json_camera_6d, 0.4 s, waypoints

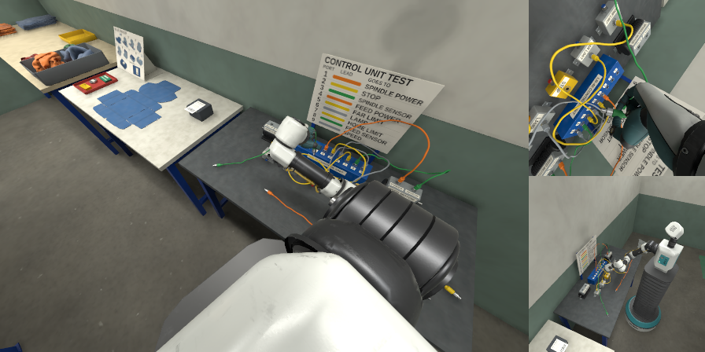R 206 -114 685, 86 24 46, -32 -45 84, 2, tips 16 34 106, 19 58 107, 6 45 63, -10 43 56, -22 42 50. Base. Head -39 55. Camera 730, 0 -57 -82
{"arm": {"position": [0.206, -0.114, 0.685], "rotation": [-0.408, 0.859, 0.309, -0.316, -0.450, 0.835], "gripper": 0.002, "thumb": [0.016, 0.034, 0.106], "index": [0.019, 0.058, 0.107], "middle": [0.006, 0.045, 0.063], "ring": [-0.010, 0.043, 0.056], "little": [-0.022, 0.042, 0.050]}, "base": [0.000, 0.000, 0.000], "head": [-0.686, 0.959]}

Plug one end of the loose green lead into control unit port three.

{"arm": {"position": [0.237, -0.179, 0.702], "rotation": [-0.423, 0.705, 0.570, -0.222, -0.690, 0.689], "gripper": 0.000, "thumb": [0.020, 0.054, 0.094], "index": [0.023, 0.040, 0.095], "middle": [0.006, 0.045, 0.062], "ring": [-0.010, 0.043, 0.056], "little": [-0.021, 0.041, 0.051]}, "base": [0.000, 0.000, 0.000], "head": [-0.686, 0.959]}
